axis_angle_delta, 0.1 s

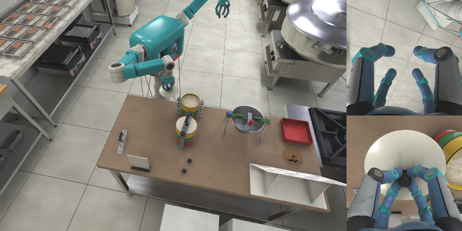R 342 -314 234, 1 0 -100, 94 -34 1, 14, tips 0 -13 123, 15 0 122, 0 14 122, -12 0 123. L 326 367 448, 0 0 -100, 1 -100 0, 42, tips 0 28 123, 28 0 123, 0 -28 123, -28 0 123. Base. Camera 916 -1037 1201, -35 47 -81, 80 60 0

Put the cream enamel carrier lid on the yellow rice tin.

right position: 4.0 1.3 1.5; rotation: -0.67 0.74 -0.07 0.2; gripper: 0.1; thumb: 0.0 1.6 -0.9; index: -2.3 0.0 -1.4; middle: 0.0 -2.2 -1.4; ring: 2.4 0.0 -1.6
left position: 0.1 0.0 0.0; rotation: -0.67 0.74 0.05 0.1; thumb: 0.0 0.0 0.0; index: -0.1 0.0 0.0; middle: 0.0 0.1 0.0; ring: 0.1 0.0 0.0
base: 0.0 0.0 0.0
